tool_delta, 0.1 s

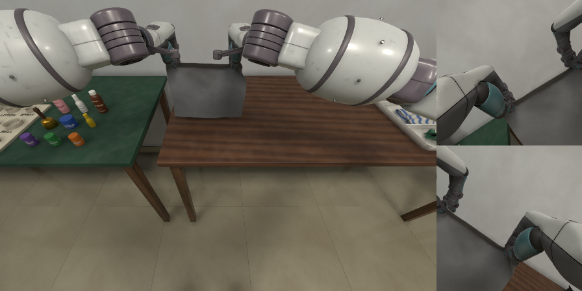R 52 240 597, -7 85 53, -9 -53 84, 0, tips 21 49 154, 25 65 155, 6 61 155. L -151 238 597, 6 85 53, -9 53 -84, 0, tips 20 -47 153, 30 -62 155, 6 -60 154. Base. Head 0 49. Camera 1320, 0 75 66, 100 0 0

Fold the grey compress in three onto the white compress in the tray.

R495524490501500500501t503528489i503480492m501491495 L501475491498499500501t502489497i499509497m501502498 B500500500 E500500
